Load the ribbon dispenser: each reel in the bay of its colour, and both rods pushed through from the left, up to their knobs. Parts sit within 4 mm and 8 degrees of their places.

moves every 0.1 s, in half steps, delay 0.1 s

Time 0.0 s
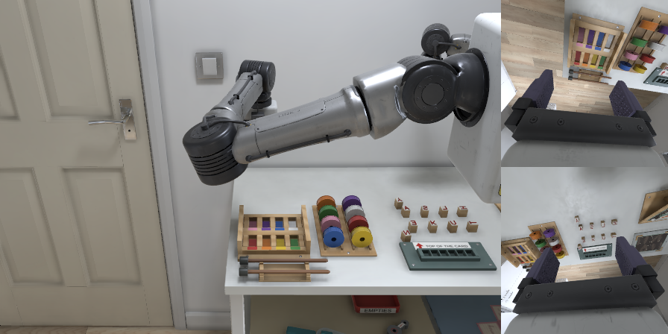C529 R620626569500600500600500500094e693591535 L500635525500600500600500500094e480599446

hold
B500505500
B500517500
B500532500
B501545500
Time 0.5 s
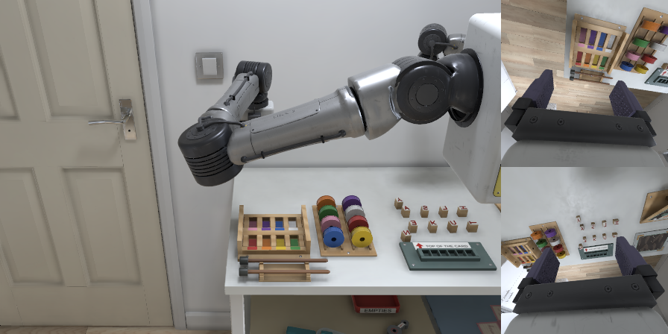C529 R616626569500600500600500500094e690591535 L496636525500600500600500500094e477599446

B501553500
B500556499
B501553499
B501545500
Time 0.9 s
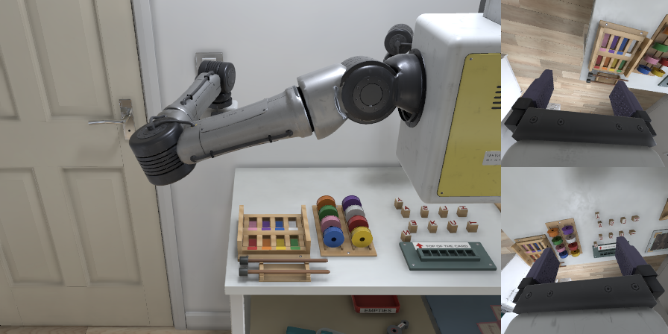C529 R592626570500600500600500500094e669591535 L473635525500600500600500500094e456599447

B500531500
B500515500
hold
hold
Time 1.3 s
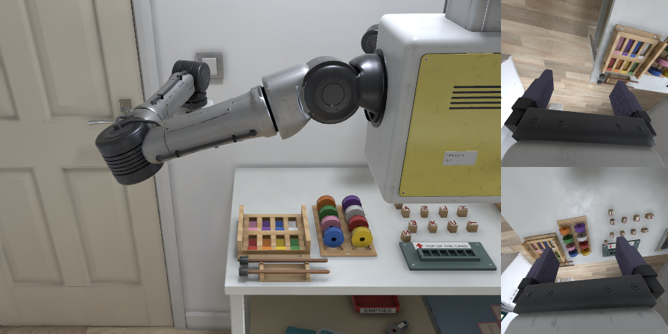C529 R580626570500600500600500500094e654591536 L460635525500600500600500500094e441599447

hold
hold
hold
hold
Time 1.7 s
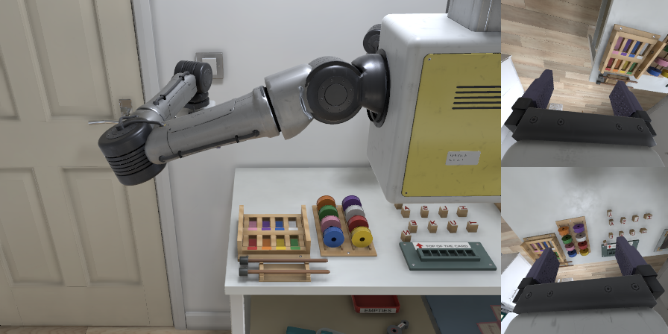C529 R581626570500600500600500500094e655591536 L462635526500600500600500500094e442599447

L524506495500510500460
L549514488500522500460
L568520485500532500460
L576522483500536500500
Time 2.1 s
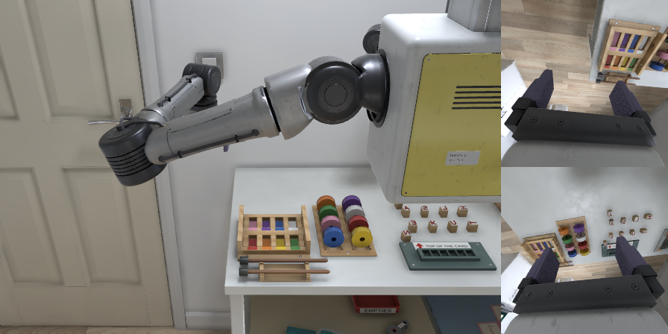C529 R581626570500600500600500500094e655591536 L467636524500600500600500492094e442599447

L578522485500538500460
L578524485500540498461
L578526483500540498500
L578528483500540500500
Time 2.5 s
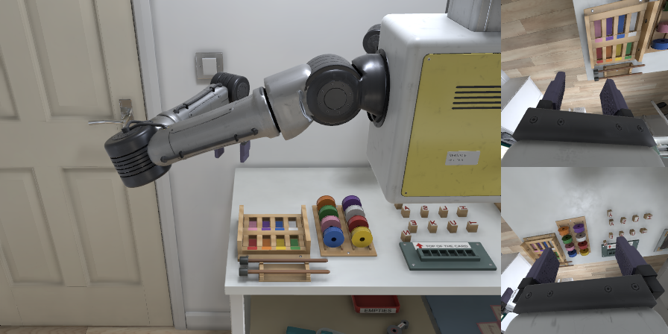C529 R581626570500600500600500500094e655591536 L483641521500600500593500464059e443602450

L578528483500538500500
L578526483500538498500
L576528483500540498500
L577530485500540500500
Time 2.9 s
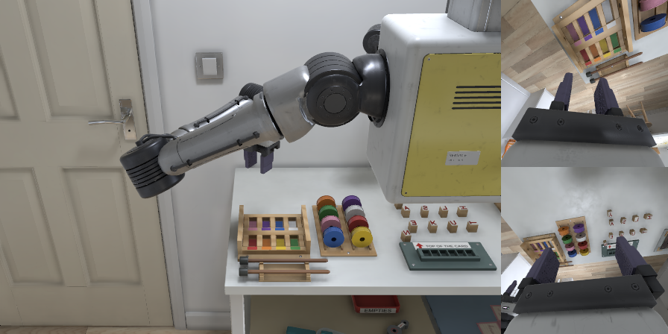C529 R581626570500600500600500500094e655591536 L503648516500600500576500436038e448612455

L577530485500538500500e527536535
L576530483500538500500
L574530483500540500500
L578532483500540498500e540540535
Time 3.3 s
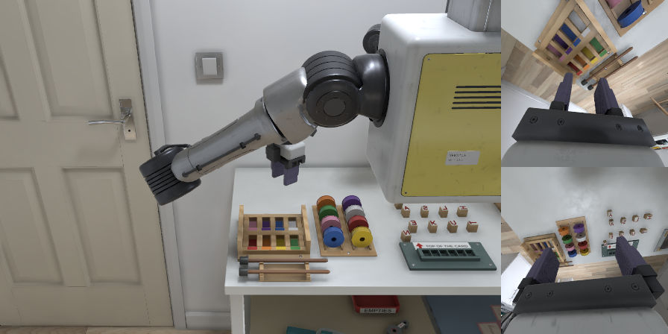C529 R581626570500600500600500500094e655591536 L519655513499600500554501416038e455621462

L576532483500538498500e534528540
L572534484500538500500
L574534483500540500500
L574534483500540500500
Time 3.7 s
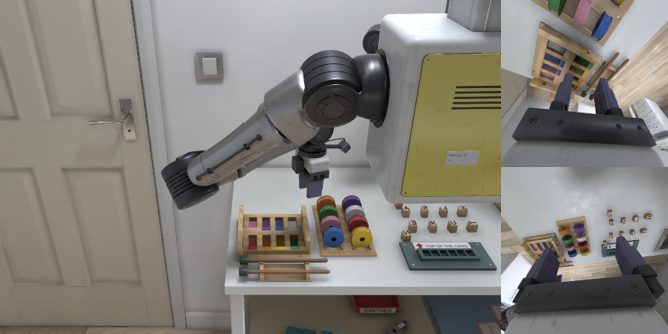C529 R581626570500600500600500500094e655591536 L535662509500600500527500404038e463629470

L563530488500538500500
L545522491500536500500
L526512495500524500500
hold
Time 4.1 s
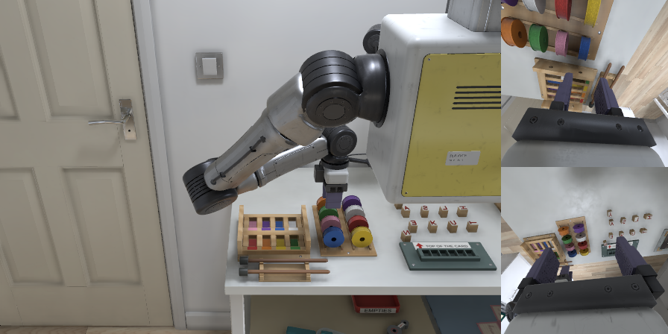C529 R581626570500600500600500500094e655591536 L548668507499600500500500400038e473636475

hold
hold
L502524502
L505550503
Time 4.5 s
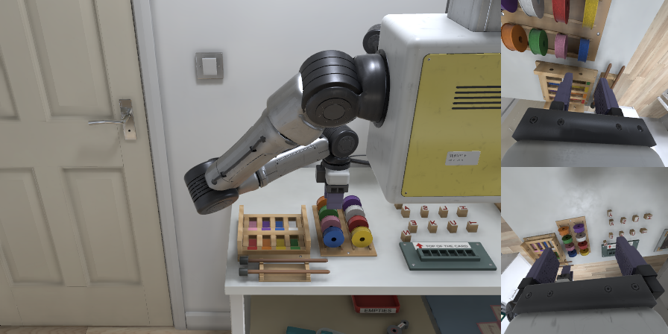C529 R581626570500600500600500500094e655591536 L548669507500600500498500400038e474637476

L509570504
L509580504500500498500
L507580505
L505570503500500500494
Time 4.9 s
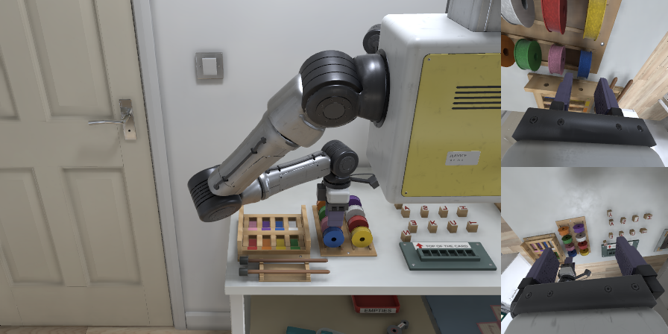C529 R581626570500600500600500500094e655591536 L550684508500600500498500400038e476639473

L504552501
L502534502
L500518500
hold
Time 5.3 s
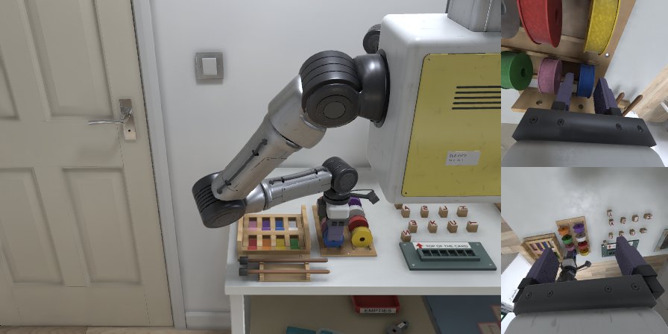C529 R581626570500600500600500500094e655591536 L550695508500600500498500400032e478642471

hold
L500498500500500500482
hold
hold
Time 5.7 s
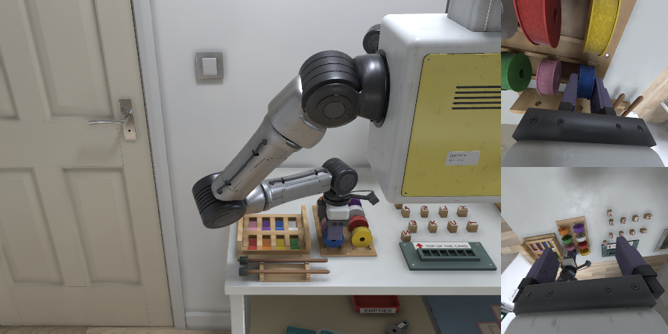C529 R581626570500600500600500500094e655591536 L551695508500600500498500400020e478642471

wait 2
L498500500500500500492
hold
L500500500
hold
L500498500500498500500
L500480500500490500500
L500458500500480500500
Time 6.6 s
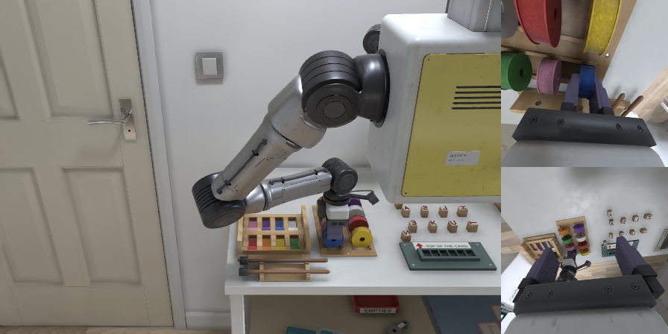C529 R581626570500600500600500500094e655591536 L550695508500600500499500400020e478642471

L498448500500470500500
L496448503500464500500
L491448506500462500500
L484450509500462500500
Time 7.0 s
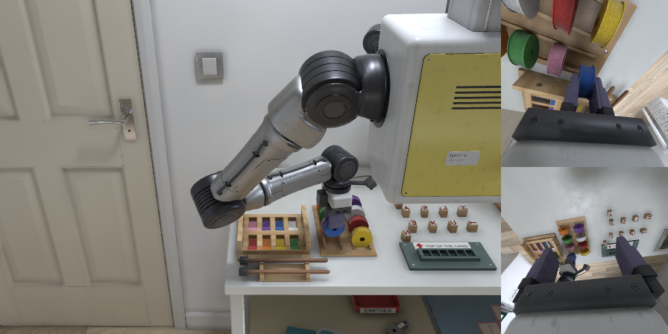C529 R581626570500600500600500500094e655591536 L550685508500600500519500402020e478642470

L473460516500460500500
L463470521500460500500
L458480525500460500500
L454490525500462500500
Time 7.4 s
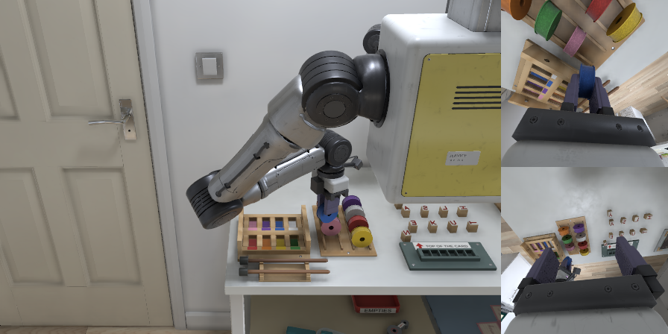C529 R581626570500600500600500500094e655591536 L546676511501600500544500410020e475641469

L454496525500462500500
L452498528500460500500
L452500528500460500500
L452502526500462502500
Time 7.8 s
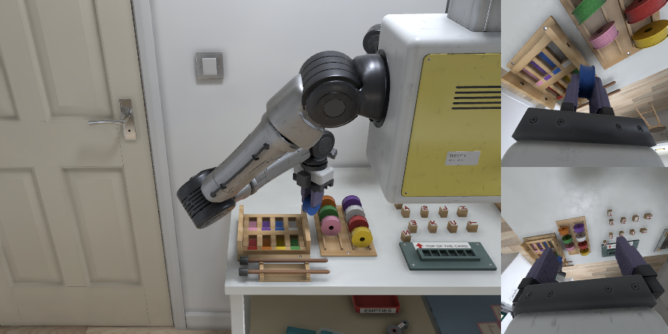C529 R581626570500600500600500500094e655591536 L535674517501600500571500430020e471638466

L452500526500462502500
L454500527500462500500
L454506527500460500500
L456514525500460500500
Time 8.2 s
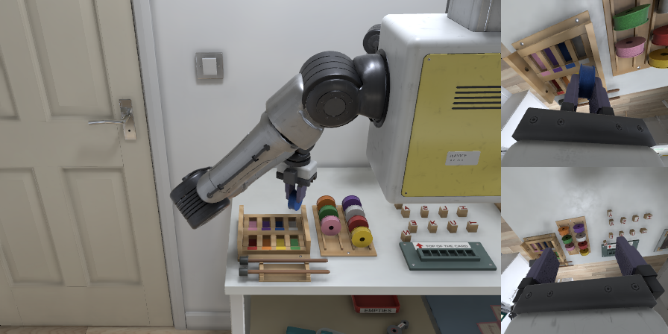C529 R581626570500600500600500500094e655591536 L524674523500600500589500454020e468636464

L462526522500460500500
L471538516500462500500
L484542509500462500500
L493538505500464502500
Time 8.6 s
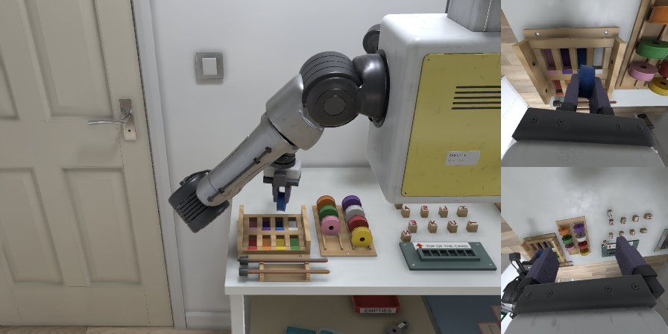C529 R581626570500600500600500500094e655591536 L516680528500600500598499482020e469637461

L498524500500478502500
L498508500502492500500
hold
L500498500
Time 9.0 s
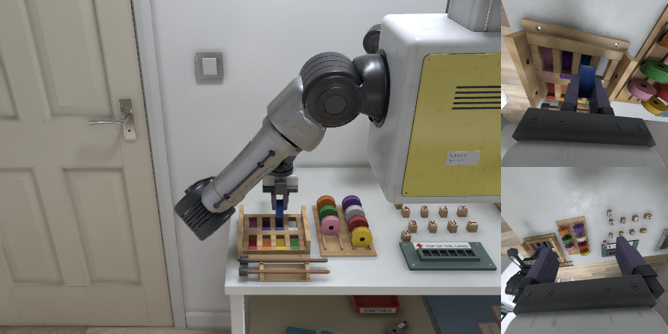C529 R581626570500600500600500500094e655591536 L515685528500600500600500499020e471640459

hold
hold
L502500500
hold
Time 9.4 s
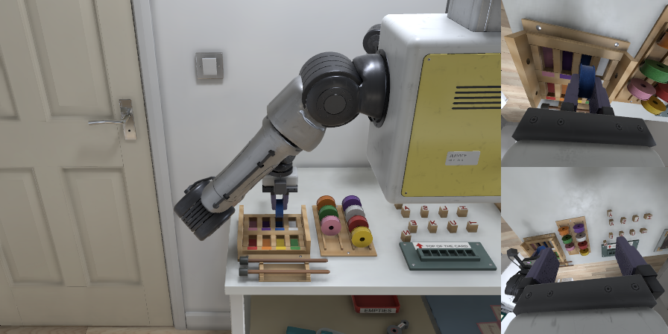C529 R581626570500600500600500500094e655591536 L515685528500600500600500499020e471640459

hold
hold
L500520502
L500538502
L502540500
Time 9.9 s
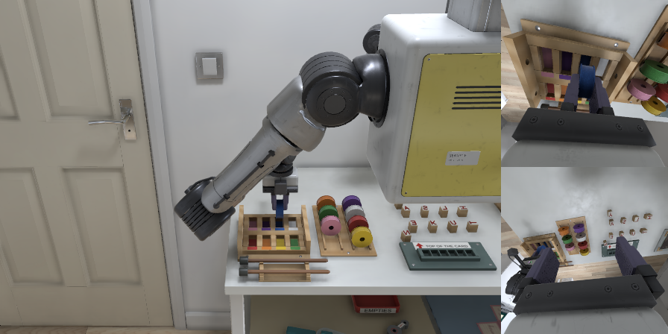C529 R581626570500600500600500500094e655591536 L515686529500600500600500499020e472641459

L500532500500500500510
L500518500500500500508
hold
hold
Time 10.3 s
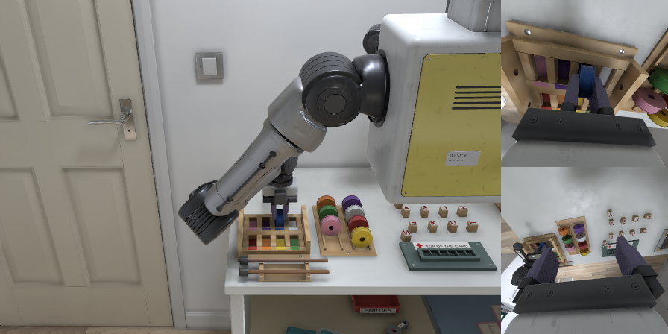C529 R581626570500600500600500500094e655591536 L515693529500600500600500499020e474642458

hold
hold
hold
hold
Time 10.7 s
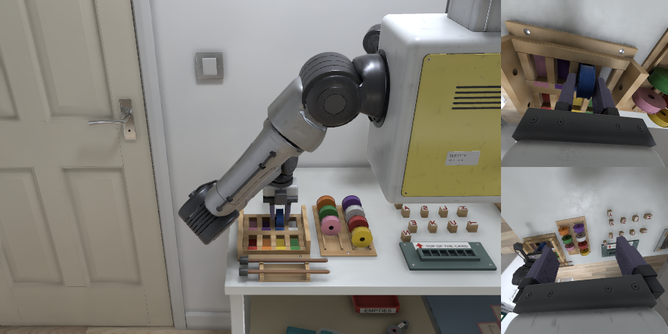C529 R581626570500600500600500500094e655591536 L515693528500600500600500499030e474642458

hold
hold
hold
L500482500500510500500
L500464500500520500510
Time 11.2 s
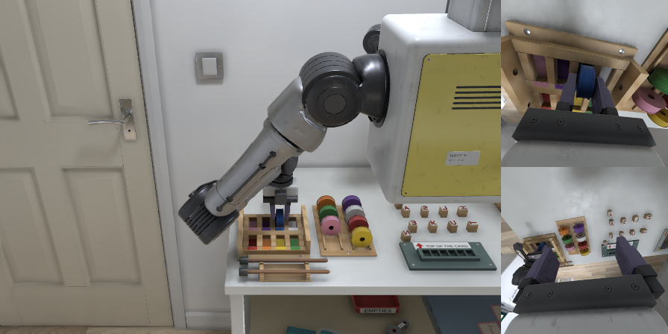C529 R581626570500600500600500500094e655591536 L515693528500600500600500499028e474642458

L498458500500528500500
L502460500500534500500
L514464497500538500500
L524470495500540500500
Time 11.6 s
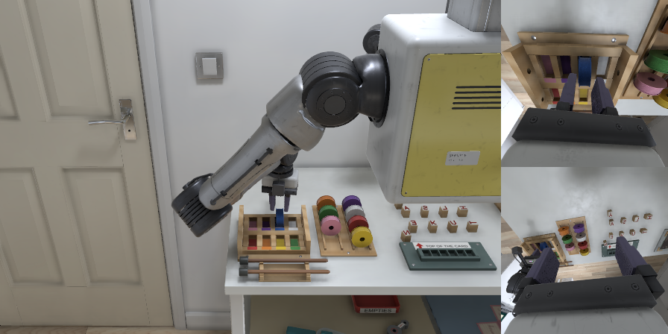C529 R581626570500600500600500500094e655591536 L515685528500600500598500480028e469638461

L533480493498540500500
L537490493498540500500
L541496492500540500500
L541500492500538500500
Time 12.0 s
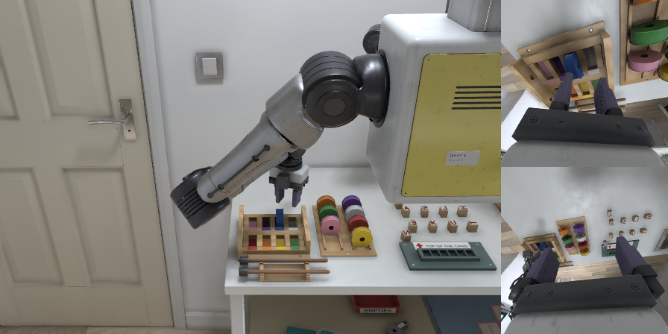C529 R581626570500600500600500500094e655591536 L521680527500600500589500455038e469637465

L541500492500538500500
L541500492500540500500
L539500492500540500500
L539500492500538500500
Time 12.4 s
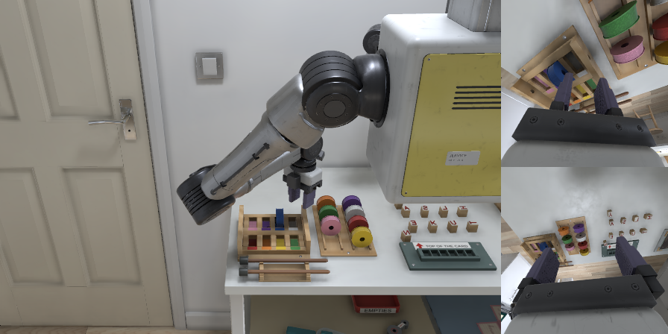C529 R581626570500600500600500500094e655591536 L531680525500600500569500428038e472638469

L541500492500538498500
L543500491500540498500
L541502492500538500500
L539504492500538500500
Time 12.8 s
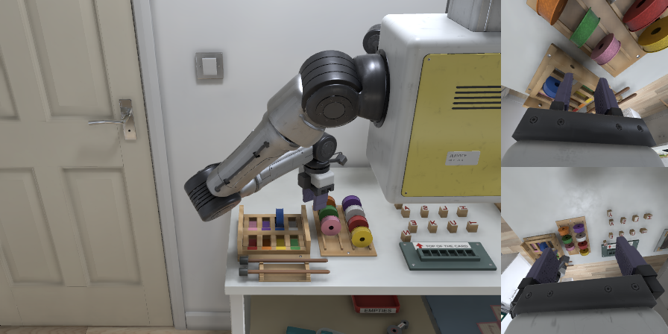C529 R581626570500600500600500500094e655591536 L540680523500600500545500411038e475639474

L539508490500540500500
L537514491500540500500
L529522494500538500500
L518526497500536500500
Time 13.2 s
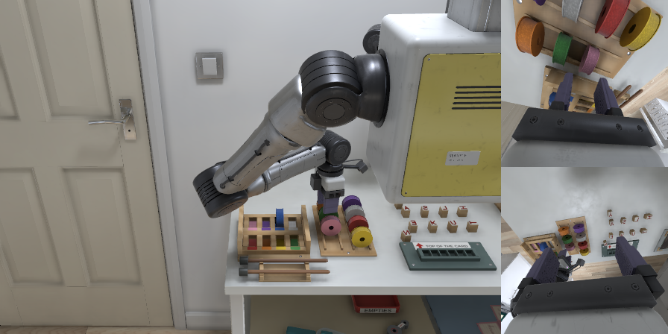C529 R581626570500600500600500500094e655591536 L548682521500600500516500401038e479640478

L508518498500522500500
hold
L500500500
hold
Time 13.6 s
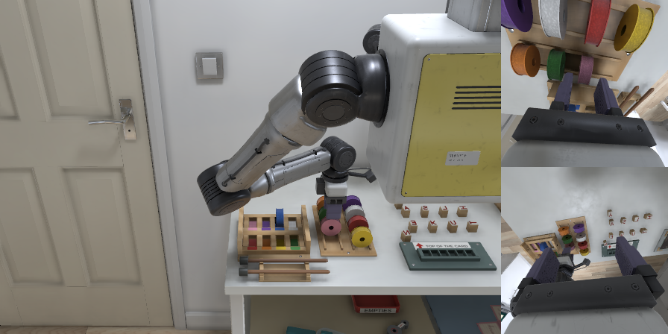C529 R581626570500600500600500500094e655591536 L551686521500600500499500400038e480640480

hold
hold
L500522500500502500500
L500542500500502500494
L500542498
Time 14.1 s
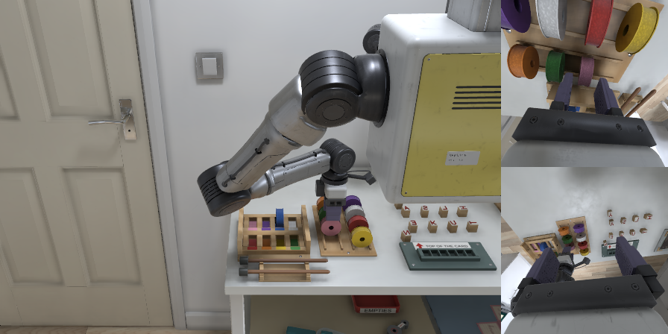C529 R581626570500600500600500500094e655591536 L551689521500600500499500400038e481640479

L500530500
L500516500
L500506500
hold
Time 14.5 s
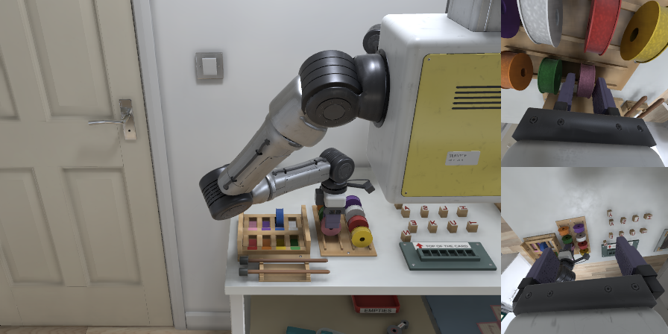C529 R581626570500600500600500500094e655591536 L551694521500600500499500400032e482642478

L500500500500500500483
hold
hold
L500500500500500500492
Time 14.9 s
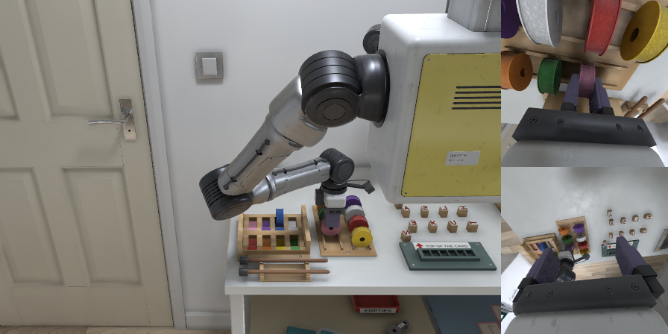C529 R581626570500600500600500500094e655591536 L551695521500600500499500400020e482642478

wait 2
L500478500500492500500
L500456500500480500500
L496440501500470500500
L492436502500464500500e499502494
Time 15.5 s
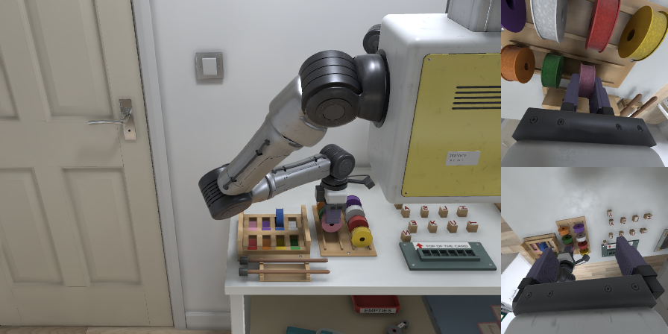C529 R581626570500600500600500500094e655591536 L551690521500600500506500400020e481641478

L480438504500462500500
L466446505500460500500
L448462506500460500500
L438478508498460500500
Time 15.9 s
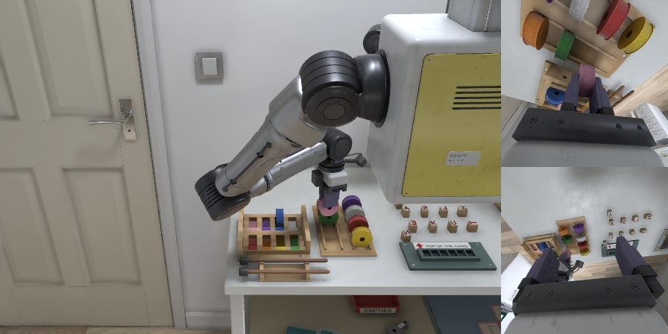C529 R581626570500600500600500500094e655592536 L546677522500600500533500406020e479641476

L434490509498462500500
L433496509500462500500
L431500510500460500500
L433502509500460500500
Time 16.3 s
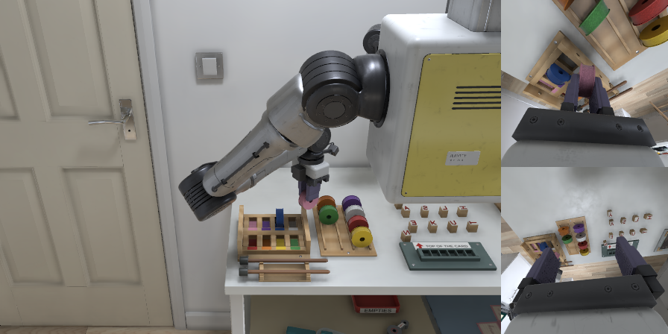C529 R581626570500600500600500500094e655592536 L532674524500600500560500420020e471636471

L433500511500462502500
L433500509500462502500
L431500510500460500500
L431500510502460500500
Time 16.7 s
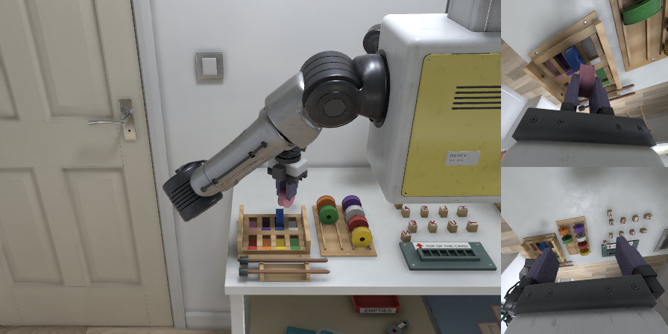C529 R581626570500600500600500500094e655591536 L518674526500600500581500441020e464632464

L433504509500462500500
L434510509500462500500
L442526507500460500500
L454540505500460502500
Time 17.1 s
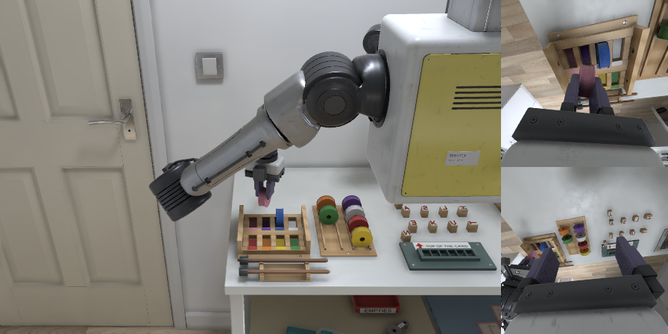C529 R581626570500600500600500500094e655592536 L503675528500600500594500467020e459628459

L474546503500462502500
L488540502500464500500
L496524501500478500500
hold
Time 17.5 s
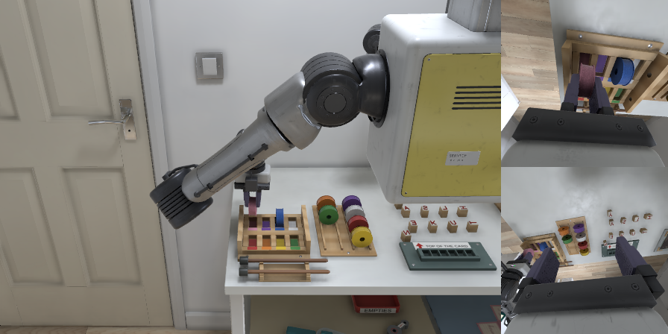C529 R581626570500600500600500500094e655591536 L496684529500600500600500496020e461631455

hold
hold
L500520500
L500538500
